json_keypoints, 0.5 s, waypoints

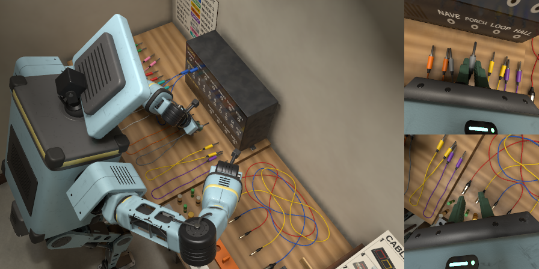R 473 -306 174, 26 27 -93, 70 -71 -1, 30. L 547 -12 84, 58 -2 -82, -4 -100 -1, 13. Base. Camera -11 -792 1519, 32 43 -84, 84 -53 5
{"right": {"points": [442.6, -338.5, 285.6, 456.0, -288.1, 174.7, 491.0, -323.5, 174.0]}, "left": {"points": [477.5, -9.3, 181.6, 546.0, -27.9, 83.5, 547.4, 4.7, 83.7]}, "base": [0.0, 0.0, 0.000]}

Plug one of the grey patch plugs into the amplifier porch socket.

{"right": {"points": [442.8, -338.4, 286.0, 456.2, -288.0, 175.1, 491.2, -323.4, 174.4]}, "left": {"points": [519.0, -8.1, 147.6, 589.1, -17.5, 50.2, 589.2, 2.5, 50.4]}}
